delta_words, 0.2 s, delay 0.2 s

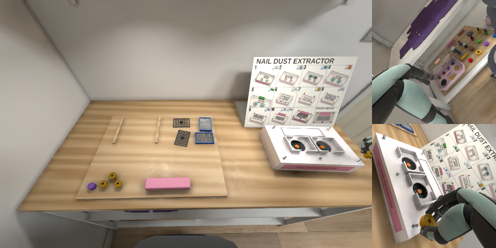R 593 397 223, 0 100 0, -46 0 89, 16, tips 13 24 104, 21 53 105, 5 52 105. L -332 840 -104, 0 100 0, 0 0 -100, 81, tips 13 10 103, 18 -89 104, 3 -89 105. Base. Head 0 38. Camera 1309, 0 75 66, 100 0 0

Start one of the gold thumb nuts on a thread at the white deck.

R down 9 close 15t502518494i498490497m500491496 B500500500
